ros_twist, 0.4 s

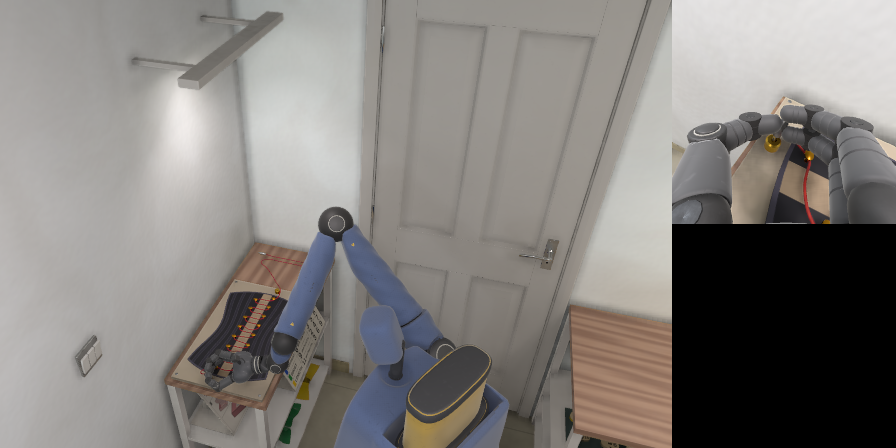R 630 317 58, 71 65 -27, 71 -66 24, 0, tips 0 -14 160, 15 5 158, -15 8 163. Base. Camera -626 909 1678, 58 -56 -59, -69 -72 1

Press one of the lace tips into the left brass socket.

twist: {linear: {x: 0.000, y: 0.000, z: 0.000}, angular: {x: 0.00, y: 0.00, z: 0.00}}
gripper: {position: 0.000}
thumb: {thumb_x: 0.000, thumb_y: 0.017, thumb_z: -0.010}
index: {index_x: 0.000, index_y: -0.012, index_z: -0.006}
middle: {middle_x: 0.000, middle_y: -0.011, middle_z: -0.008}
cmd_vel: {linear: {x: 0.000, y: 0.000}, angular: {z: 0.000}}
